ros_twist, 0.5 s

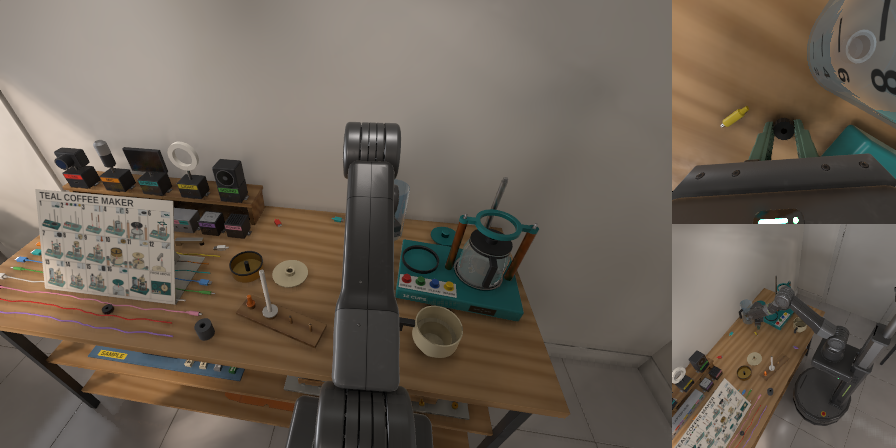R 693 -15 16, 0 0 -100, 50 -86 0, 27. Base. Camera -83 13 780, 76 12 -64, 15 -99 0

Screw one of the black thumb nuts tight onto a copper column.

twist: {linear: {x: 0.001, y: 0.000, z: 0.094}, angular: {x: 0.00, y: 0.00, z: 0.00}}
gripper: {position: 0.001}
cmd_vel: {linear: {x: 0.000, y: 0.000}, angular: {z: 0.000}}
